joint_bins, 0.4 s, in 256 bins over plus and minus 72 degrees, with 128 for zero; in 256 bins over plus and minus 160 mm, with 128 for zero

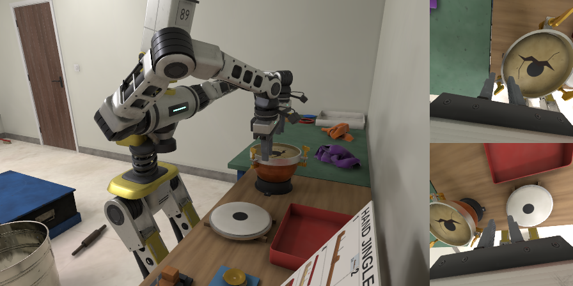R joints 128 13 -121 95 -48 61 63, 418 6 216, 0 17 -99, 0 -99 -17, 27. L joints 128 70 -119 113 -76 92 33, 381 324 208, 0 0 -100, -13 -99 0, 27. Torso joints 383. Base. Camera 629 -763 504, -43 85 -30, 90 44 -2

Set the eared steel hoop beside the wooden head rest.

124 91 134 99 133 141 140 63 122 127 126 127 124 121 137 62 128 128 128 128
